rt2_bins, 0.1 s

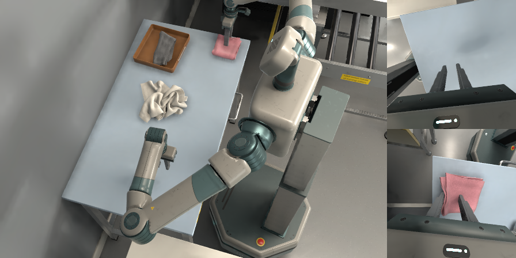R 482 -550 882, -3 17 -98, -13 98 17, 45. L 414 272 991, 0 0 -100, 99 17 0, 30. Base. Camera -71 810 2609, 24 -41 -88, -89 -45 -4

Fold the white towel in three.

0 129 129 136 128 128 128 166 128 128 128 128 128 128 195 128 128 128
